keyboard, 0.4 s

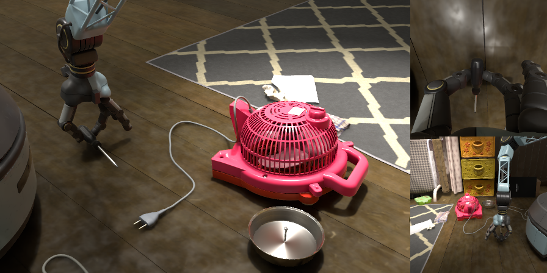R -298 657 1067, -6 100 8, 77 0 64, 20, tips 0 -27 175, 30 100 175, 0 16 176, -30 99 175. Camera 707, 1 53 85, 100 -1 0

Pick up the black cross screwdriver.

> d2 r32 s5 i11 j10 x15
